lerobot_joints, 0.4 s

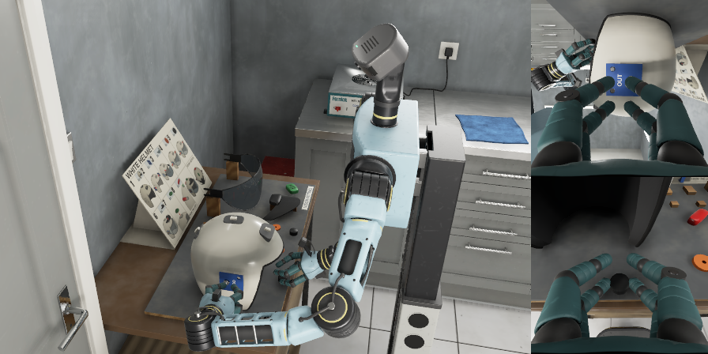R joints -2 10 -82 96 119 81 0, 296 40 43, 87 -1 -50, -1 -100 0, 17, tips 19 -16 131, 19 16 131, -19 19 132, -19 -19 132. L joints 3 56 -14 79 -53 87 -14, 395 284 158, -1 -94 -34, 100 -1 0, 11, tips 19 14 131, 19 -14 131, -19 -14 131, -19 14 131. Torso joints 832. Base. Camera 75 1358 1189, 17 -84 -52, -98 -21 1
{"right_j1.pos": -2.2, "right_j2.pos": 10.5, "right_j3.pos": -82.0, "right_j4.pos": 96.2, "right_j5.pos": 119.0, "right_j6.pos": 81.3, "right_j7.pos": 0.3, "right_grip.pos": 15, "right_thumb_x.pos": 18.6, "right_thumb_y.pos": -16.5, "right_thumb_z.pos": 131.0, "right_index_x.pos": 18.6, "right_index_y.pos": 16.5, "right_index_z.pos": 131.3, "right_middle_x.pos": -18.6, "right_middle_y.pos": 19.4, "right_middle_z.pos": 131.8, "right_ring_x.pos": -18.6, "right_ring_y.pos": -19.1, "right_ring_z.pos": 131.8, "left_j1.pos": 3.2, "left_j2.pos": 55.8, "left_j3.pos": -13.7, "left_j4.pos": 79.3, "left_j5.pos": -52.6, "left_j6.pos": 87.1, "left_j7.pos": -13.9, "left_grip.pos": 10, "left_thumb_x.pos": 18.6, "left_thumb_y.pos": 14.0, "left_thumb_z.pos": 131.0, "left_index_x.pos": 18.6, "left_index_y.pos": -13.6, "left_index_z.pos": 131.1, "left_middle_x.pos": -18.6, "left_middle_y.pos": -13.6, "left_middle_z.pos": 131.3, "left_ring_x.pos": -18.6, "left_ring_y.pos": 13.9, "left_ring_z.pos": 131.1, "t1.pos": 831.6, "forward.pos": 0.0, "left.pos": 0.0, "turn_left.pos": 0.0}

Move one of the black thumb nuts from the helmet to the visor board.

{"right_j1.pos": -3.9, "right_j2.pos": 13.8, "right_j3.pos": -83.0, "right_j4.pos": 103.3, "right_j5.pos": 117.2, "right_j6.pos": 83.8, "right_j7.pos": -1.9, "right_grip.pos": 15, "right_thumb_x.pos": 18.6, "right_thumb_y.pos": -16.9, "right_thumb_z.pos": 130.9, "right_index_x.pos": 18.6, "right_index_y.pos": 16.3, "right_index_z.pos": 131.3, "right_middle_x.pos": -18.6, "right_middle_y.pos": 4.4, "right_middle_z.pos": 126.8, "right_ring_x.pos": -18.6, "right_ring_y.pos": -5.0, "right_ring_z.pos": 126.7, "left_j1.pos": 3.1, "left_j2.pos": 55.9, "left_j3.pos": -13.7, "left_j4.pos": 79.4, "left_j5.pos": -52.6, "left_j6.pos": 87.1, "left_j7.pos": -13.9, "left_grip.pos": 10, "left_thumb_x.pos": 18.6, "left_thumb_y.pos": 13.9, "left_thumb_z.pos": 130.4, "left_index_x.pos": 18.6, "left_index_y.pos": -13.9, "left_index_z.pos": 130.6, "left_middle_x.pos": -18.6, "left_middle_y.pos": -14.0, "left_middle_z.pos": 132.1, "left_ring_x.pos": -18.6, "left_ring_y.pos": 14.8, "left_ring_z.pos": 131.0, "t1.pos": 831.6, "forward.pos": 0.0, "left.pos": 0.0, "turn_left.pos": 0.0}
